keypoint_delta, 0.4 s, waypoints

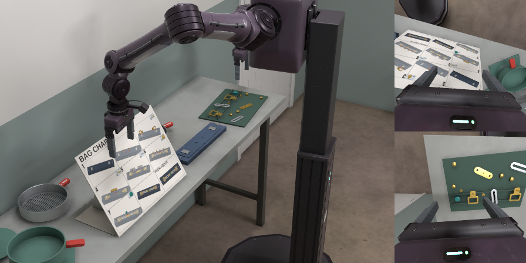R 191 1124 2499, 0 100 0, -42 0 -91, 110. L -259 971 1608, 0 100 0, -38 0 -93, 110. Base. Camera 1259, -1 50 87, 100 2 0

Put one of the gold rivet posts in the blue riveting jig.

R499540497483500463516500536 L500500500500500500500500500 B500500500
